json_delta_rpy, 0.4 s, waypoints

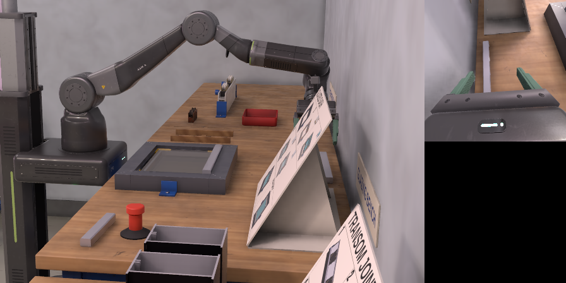R 791 -140 84, 1 -71 -71, -100 -2 0, 97. Base. Camera 731 -1943 495, -13 96 -23, 99 13 1

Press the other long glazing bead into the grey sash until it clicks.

{"arm": {"position": {"x": 0.1, "y": -2.6, "z": -7.2}, "rotation": {"roll": 0.0, "pitch": -0.1, "yaw": 0.1}}, "base": {"forward": -0.1, "left": 0.0, "turn_left": 0.0}}
